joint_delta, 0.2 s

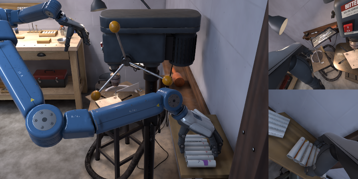R joints -15 56 27 83 36 -60 27, 534 -922 174, -2 -6 -100, 71 -70 3, 96, tips 22 9 176, 29 126 178, 6 128 178, -18 128 172, -39 124 155. L joints 61 35 -67 123 35 -97 73, 659 63 342, 0 0 -100, -100 0 0, 136, tips 21 16 175, 30 -149 177, 6 -149 178, -18 -150 173, -40 -147 146. Torso joints 765. Camera -268 -1356 934, 62 62 -48, 70 -71 -1

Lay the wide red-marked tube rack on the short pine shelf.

R500496497499495505502486t500507500i500496500m500497500r500499500
